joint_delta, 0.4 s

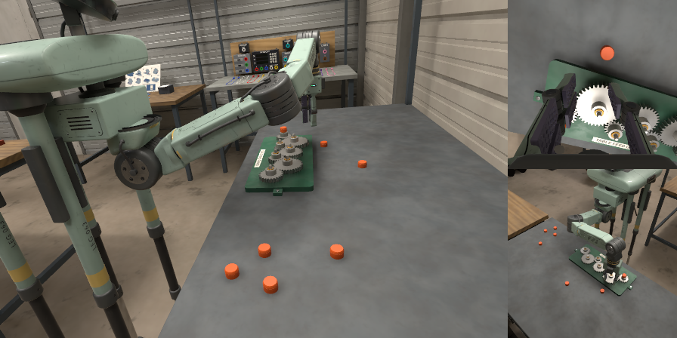R joints -3 108 -79 76 -74 104 -115, 641 394 97, 0 1 -100, 30 -95 -1, 42. Torso joints 567. Base. Camera 639 -640 387, -19 89 -41, 98 16 -11

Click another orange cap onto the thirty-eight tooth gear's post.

R515469475477466476448500 B500500500
